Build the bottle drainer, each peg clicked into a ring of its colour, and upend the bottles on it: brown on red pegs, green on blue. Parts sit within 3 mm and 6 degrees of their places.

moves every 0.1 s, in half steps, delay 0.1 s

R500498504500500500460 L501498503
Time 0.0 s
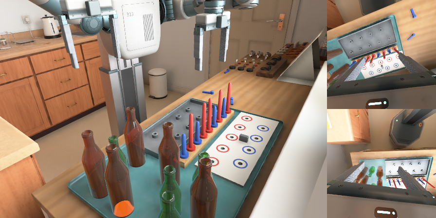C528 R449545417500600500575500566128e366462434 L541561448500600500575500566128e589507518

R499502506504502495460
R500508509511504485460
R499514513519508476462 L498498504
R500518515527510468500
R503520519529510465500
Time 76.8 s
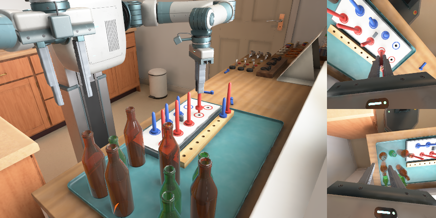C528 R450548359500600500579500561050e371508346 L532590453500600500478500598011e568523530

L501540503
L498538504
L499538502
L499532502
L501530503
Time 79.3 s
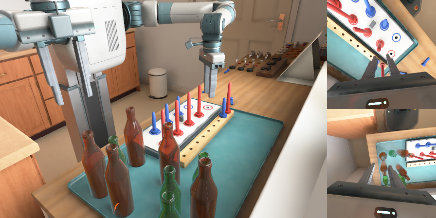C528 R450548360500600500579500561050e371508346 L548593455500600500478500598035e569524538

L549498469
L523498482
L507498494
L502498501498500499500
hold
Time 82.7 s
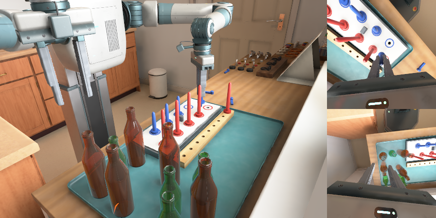C528 R450548359500600500579500561050e371508346 L531598467501600499478501598013e569527544

L452508534
L474508519
hold
hold
hold
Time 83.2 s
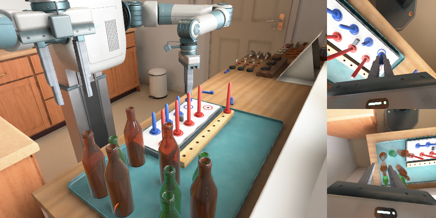C528 R450548359500600500579500561050e371508346 L523600473500600500478500598013e569528544

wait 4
L499512502
L499526502
L499540502
L499542502
L499540502
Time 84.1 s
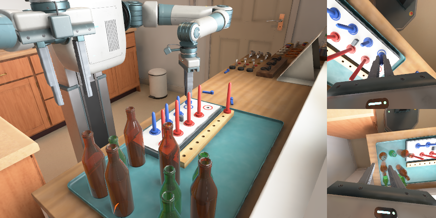C528 R450548359500600500579500561050e371508346 L523604473500600500478500598013e569532544

L499538502
L499532502
L499534502
L499530502
L499524502
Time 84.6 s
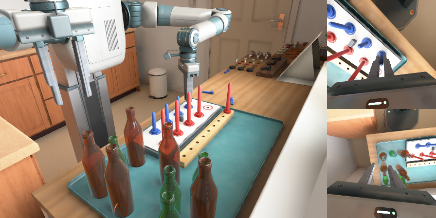C528 R450548359500600500579500561050e371508346 L523608473501600500478500598013e569534544

L499510502
L499494502e502488501
L499492502e502486501
L499490502e500492500
Le500496500
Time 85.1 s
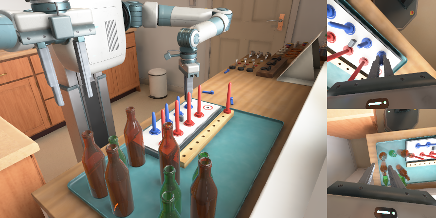C528 R451549359499600500579500561050e371508346 L523608473500600500478500598013e569533544

hold
hold
L499490502500500500513
hold
hold
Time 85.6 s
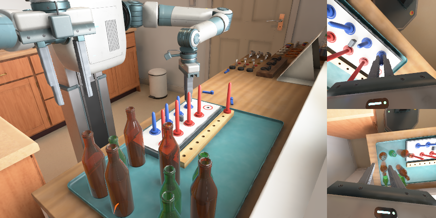C528 R450548359500600500579500561050e371508346 L523607473500600500478500598026e569532544

hold
L499498502500498500510
L499474502
L502444501
L519414495
